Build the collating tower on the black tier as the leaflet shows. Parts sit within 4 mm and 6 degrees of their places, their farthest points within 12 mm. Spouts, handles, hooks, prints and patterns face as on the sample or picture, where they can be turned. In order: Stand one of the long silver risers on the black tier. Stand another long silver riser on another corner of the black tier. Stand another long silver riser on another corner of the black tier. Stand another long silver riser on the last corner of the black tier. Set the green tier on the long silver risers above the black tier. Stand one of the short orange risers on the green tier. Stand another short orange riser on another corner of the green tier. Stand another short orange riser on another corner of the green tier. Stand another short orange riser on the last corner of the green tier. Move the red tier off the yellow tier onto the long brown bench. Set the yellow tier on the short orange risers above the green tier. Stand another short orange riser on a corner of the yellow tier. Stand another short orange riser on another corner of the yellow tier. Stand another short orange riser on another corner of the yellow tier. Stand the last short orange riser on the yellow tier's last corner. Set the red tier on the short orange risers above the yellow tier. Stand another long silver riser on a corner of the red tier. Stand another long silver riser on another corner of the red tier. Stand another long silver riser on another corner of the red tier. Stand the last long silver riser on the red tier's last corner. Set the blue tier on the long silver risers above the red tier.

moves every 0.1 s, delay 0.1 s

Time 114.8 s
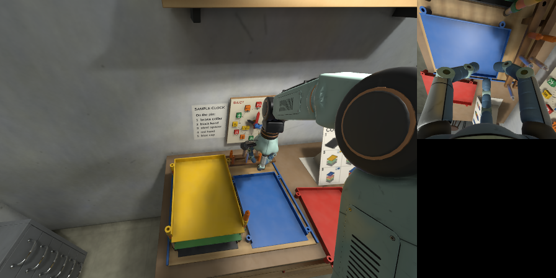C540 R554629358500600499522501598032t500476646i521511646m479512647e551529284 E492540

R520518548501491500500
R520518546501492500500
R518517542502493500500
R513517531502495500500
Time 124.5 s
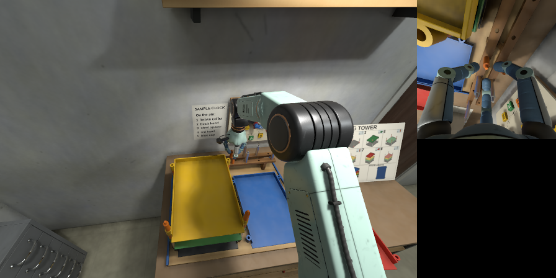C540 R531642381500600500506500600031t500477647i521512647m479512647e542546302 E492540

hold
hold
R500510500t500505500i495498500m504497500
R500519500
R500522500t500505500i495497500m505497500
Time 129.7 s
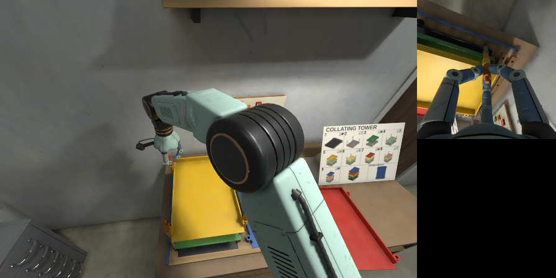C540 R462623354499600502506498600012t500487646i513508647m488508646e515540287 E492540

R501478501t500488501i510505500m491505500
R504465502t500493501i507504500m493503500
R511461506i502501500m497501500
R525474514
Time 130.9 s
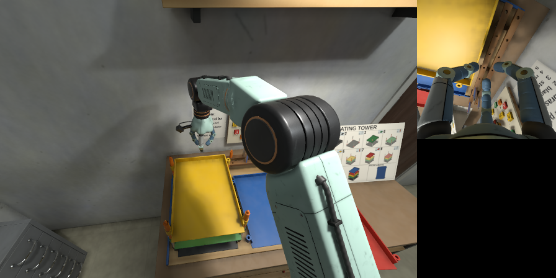C540 R498620374499600500506500600032t500476647i521512646m479512646e530541295 E492540

R541524522
R542524523
R542524523
R540524522
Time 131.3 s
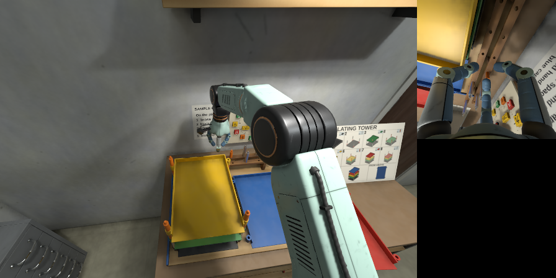C540 R516631383499600500506500600032t500476647i521512646m479512646e536548303 E492540

R536523520
R526521515
R514517509
R506510503
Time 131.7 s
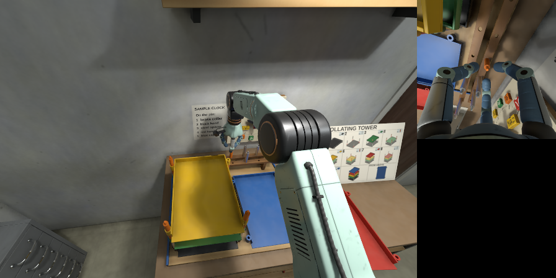C540 R529640391499600500506500600032t500476647i521512646m479512646e541555308 E492540

hold
hold
R500500500
hold
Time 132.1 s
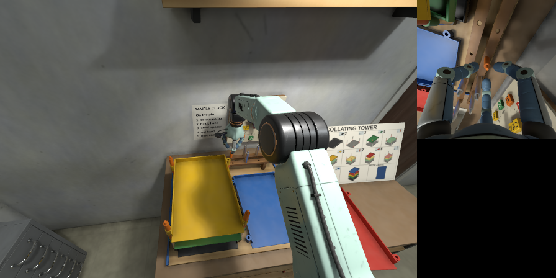C540 R530642391500600500506500600032t500476647i521512646m479512646e541555308 E492540

hold
R500509500t500505500i496498500m503498500
R500518500499499499500
R500521500t500505500i496498500m503498500
R499518501500500500500t500505500i496497500m504498500
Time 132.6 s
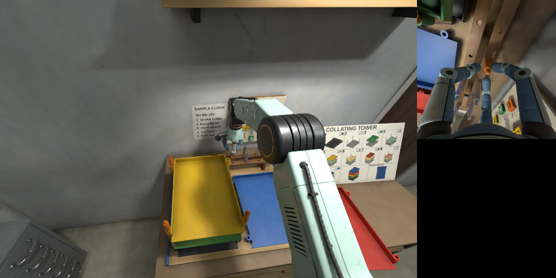C540 R530648391500600499505501600024t500481647i517510647m482510646e541558310 E492540

R500511500t500505500i496497500
Rt500505500i496497500m504498500
R500500500t500505500i495498500m504498500
Rt500505500i495498500m504498500
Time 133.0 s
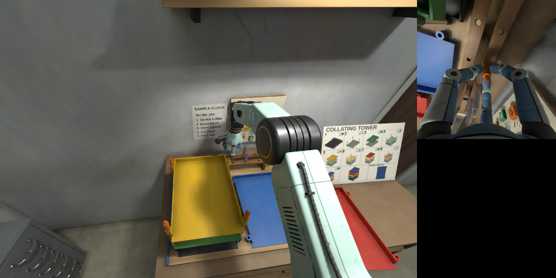C540 R530651391500600500505500600014t500487647i513507647m486508646e541559311 E492540

Rt500505500i498499500m504498500
R500498500t500506497i492495495m507496496
R500490500t500517489i477486483m521487485
R500479498t500527480i466480469m533481471
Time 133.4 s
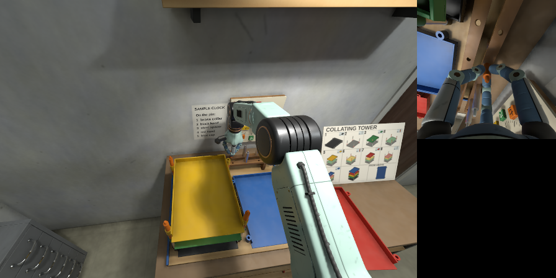C540 R530649391500600500505500600009t500489646i511506646m488507646e541558310 E492540

R497468489t500523484i470483475m528483477
R494461479t500520487i473485479m525485481
R492457472
R492459469t500521486i472484477m527484479
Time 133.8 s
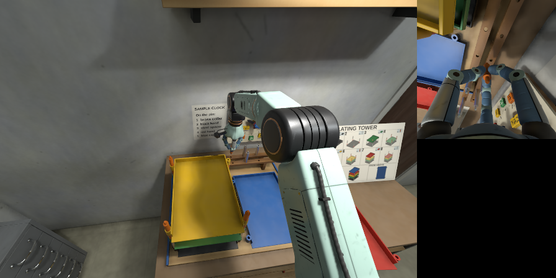C540 R528633384500600500505500600008t500490645i511506646m488507645e541546302 E492540

R491460468t500524484i469482473m530482475
R491461467t500527481i466480469m533480471
R491464465t500528480i465480467m534480469
R491471465
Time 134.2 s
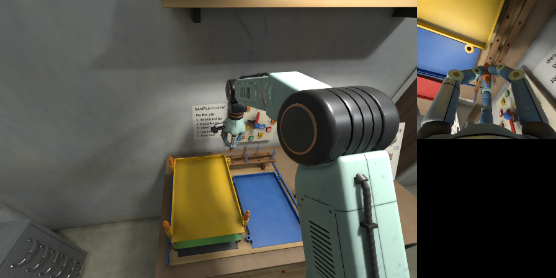C540 R524617369500600501505499600008t500490645i510506646m489507645e541532287 E492540

R492486473
R495502484
R498506494t500525482i467481470m532481472
Rt500520487i472485479m526484480
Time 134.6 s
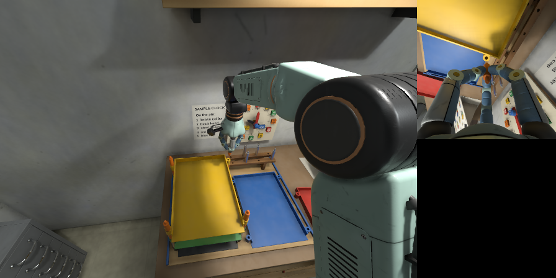C540 R522614361500600500505500600008t500490645i510506646m489507645e541527280 E492540

Rt500519488i473485480m525485481
hold
hold
R499509499501500500500
R498517499
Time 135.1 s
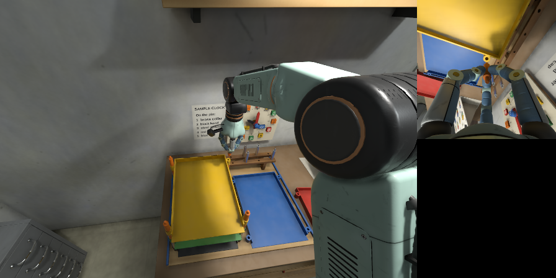C540 R521616361500600500505500600008t500490645i510506646m488507645e541527280 E492540

R499517499501500499500
R500515500
R500513500
R500513499t500521487i471484478m527484479
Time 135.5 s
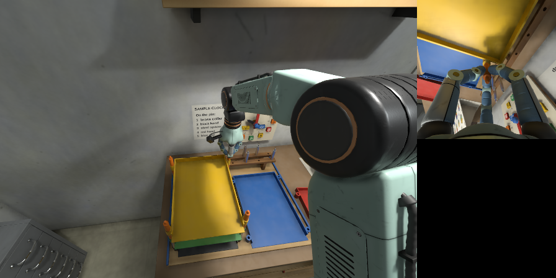C540 R521622361501600501505499600008t500490645i510506646m488507645e540528282 E492540

Rt500524484i468483473m530482475
R500506500t500526482i466481469m533481471
Rt500527480i465480467m534480469
Rt500527481
Rt500521487i472484478m527484479
R500504500t500507496i489494494m510494494
R500503500t500499500i501500500m499500500
R500502500t500497500i502501500m498501500
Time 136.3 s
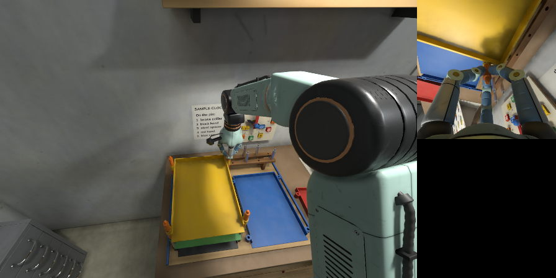C540 R521623361501600502505498600009t500489645i511506646m488508645e540528282 E492540

R500499500t500495500i504502500m496502500
R500488500
R500476500
R505463498t500497501i502501501m500500501
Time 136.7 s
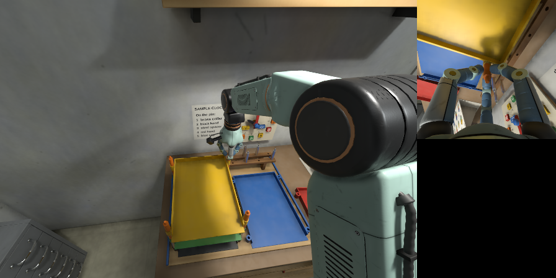C540 R521620361501600501505499600018t500484645i515508646m484509645e540527280 E492540

R513458496500501501500t500497501i502501501m499500501
R529472491499503502500t500497501
R543493487499504503500
R549509486499504503500i501501500
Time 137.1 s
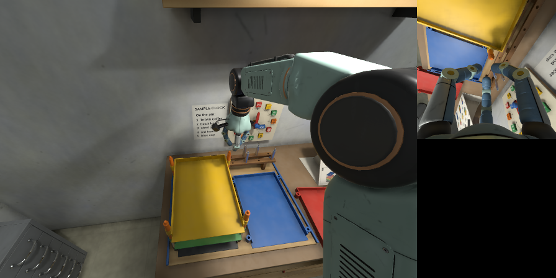C540 R530607358499600501508499600022t500481646i516509647m484510646e545523274 E492540

R551518485499504503500t500499500
R550522485499505503500
R549522485499505503500
R549521485499504503500
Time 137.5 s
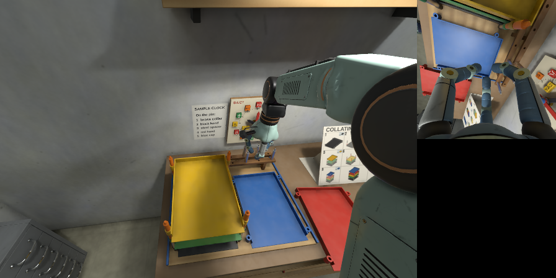C540 R551614351493600500515501599023t500480646i517510647m483509646e552521270 E492540

R549521485499504503500
R548521485499504502500
R549522485499504502500
R549522485498505503500
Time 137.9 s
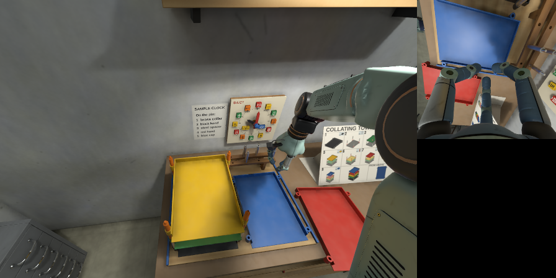C540 R572624345488599499521503598023t500480646i517510647m483509646e558522272 E492540

R550522485498505503500
R550522485499504503500
R549522485499504502500
R550522485499504502500
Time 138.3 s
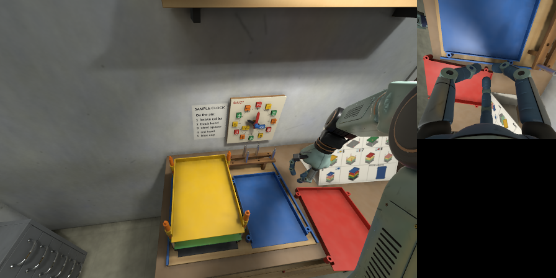C540 R594633338482598498527506596023t500480646i517510647m483509646e569526277 E492540

R549521485499504503500
R549522485499505503500
R548521485499505502500
R549522484499504502500
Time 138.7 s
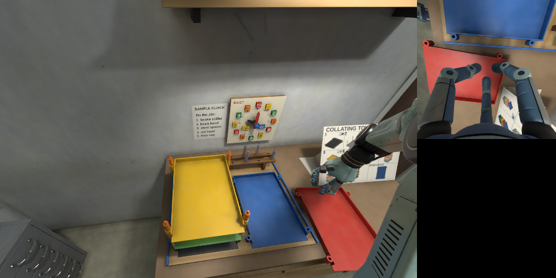C540 R615643332477597498533509594023t500480646i517510647m483509646e582533281 E492540

R550522484499504503500
R549522485499504503500
R548522485499504502500
R548522485499505502500
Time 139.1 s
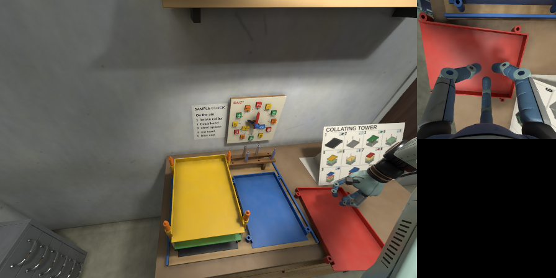C540 R636652325472596498538513591023t500480646i517510647m483509646e599544283 E492540

R548521485499505503500
R549522485499504503500
R545521486499504502500
R532519490500503501500
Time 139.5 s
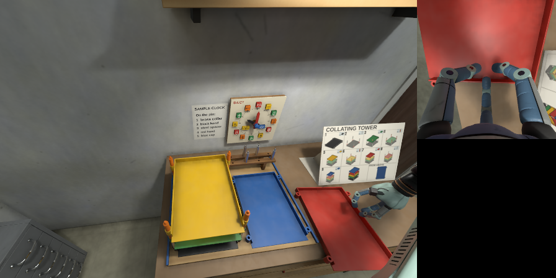C540 R657661318468595499544516589023t500480646i517510647m483509646e615559281 E492540

R517516494500502501500
R507510498
hold
R500500500
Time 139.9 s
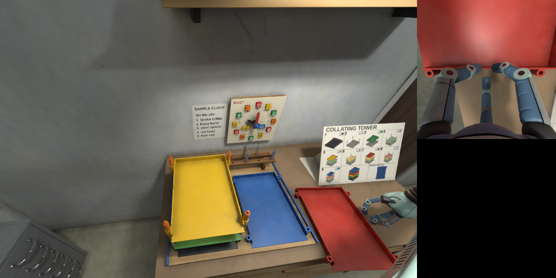C540 R664667316466594499546517587023t500480646i517510647m483509646e619565281 E492540

hold
hold
hold
R497508505
R494516508500499499500
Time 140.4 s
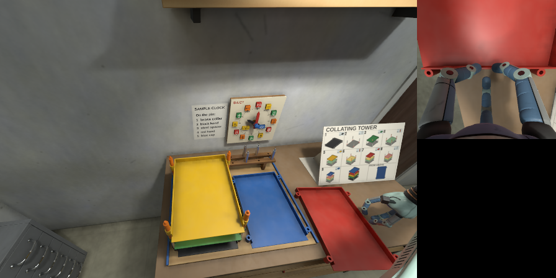C540 R664667316466594500546517587023t500480646i517510647m483509646e619565281 E492540

R495521506
R498519502
R500511501
R500504500
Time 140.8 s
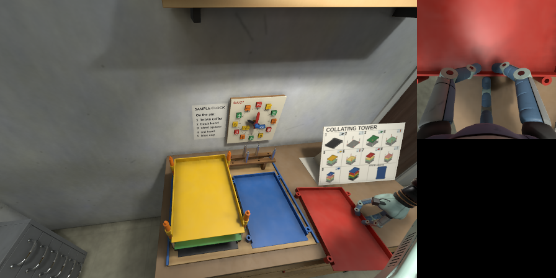C540 R662675318467594499545517588023t500480646i517510647m484509646e620569283 E492540

Rm498501501
hold
Rt500504500i496497500m502499501
hold
Rt500504500i496497500m502499501
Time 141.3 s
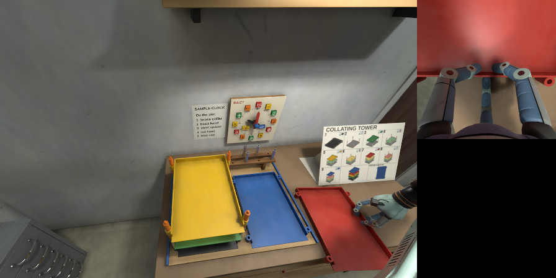C540 R662675318467595499545516588019t500482646i516509647m485508646e620569283 E492540

Rt500504500i495497500m503499501
Rt500504500i495498500m503498501
Rt500504500i495498500m503498501
Rt500505500i495497500
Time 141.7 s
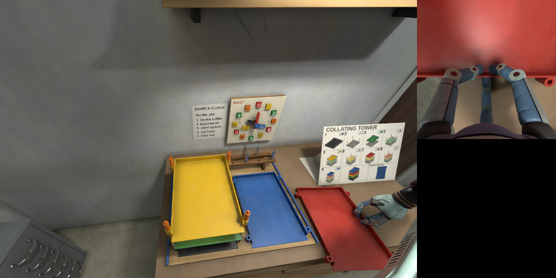C540 R662675318467594499545516588010t500486647i511506647m489506647e620569283 E492540

Rt500505500i494497500m499500500
Rt500506499i494497499
Rt500507499
Rt500507497i491496495m509496496
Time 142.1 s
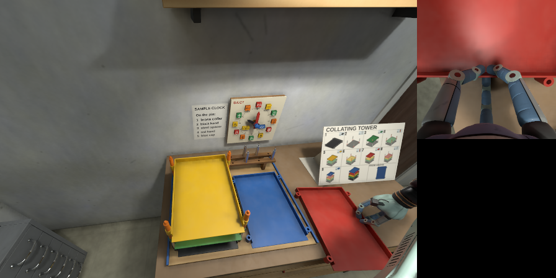C540 R662675318467594499545516588005t500490647i507503648m488507647e620568283 E492540

Rt500517489i477488483m524487485
Rt500527480i466481468m535480470
Rt500530477i464480463m537479465
Rt500529478m537479465
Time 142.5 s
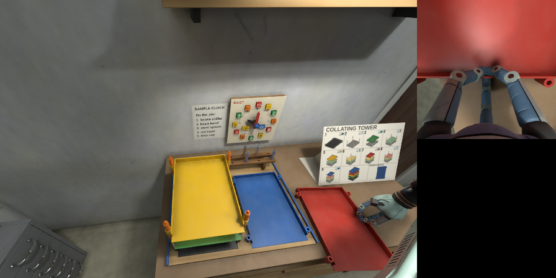C540 R662675318467595500545516588000t500493646i505502646m490506646e620569283 E492540

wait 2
R500496500500501501500t500527480i467482468m534480469
R500490500500503501500t500521485i472485476m529484477
R501483500500504501500t500522485i472485475m530483476
R500479500500505502500t500525482i469483470m533481472
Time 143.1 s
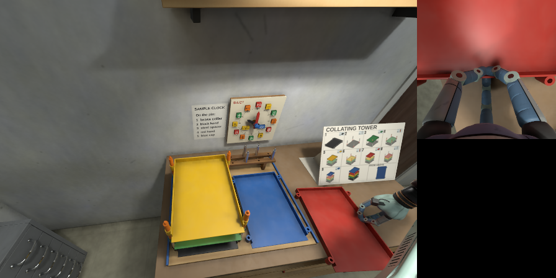C540 R662673318467595501548516586000t500493646i505502646m490506646e619566282 E492540

R500480500499504503500t500528479i466482466m535480468
R500485499499503503500t500529478i464481464m536479466
R501492499500502502500
hold
